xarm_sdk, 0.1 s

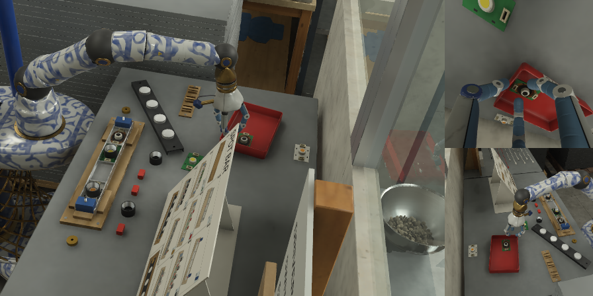R 674 -55 70, 17 -3 -99, 19 98 0, 35, tips 0 -27 147, 22 12 146, -22 12 146. Base. Camera 653 -1353 1110, 0 76 -65, 99 8 10
arm.set_servo_cartesian([673.6, -54.6, 70.2, -179.9, 9.7, 169.2])
arm.set_gripper_position(209)
arm.move_thumb(0.0, -26.7, 146.5)
arm.move_index(21.6, 12.2, 146.2)
arm.move_middle(-21.7, 12.2, 146.2)
base.move(0.0, 0.0, 0.0)

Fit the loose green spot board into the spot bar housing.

arm.set_servo_cartesian([631.9, -88.8, 69.7, -180.2, 5.6, 169.1])
arm.set_gripper_position(206)
arm.move_thumb(0.0, -26.4, 146.6)
arm.move_index(21.2, 11.9, 146.1)
arm.move_middle(-21.3, 11.9, 146.2)
base.move(-0.1, -0.1, 0.0)
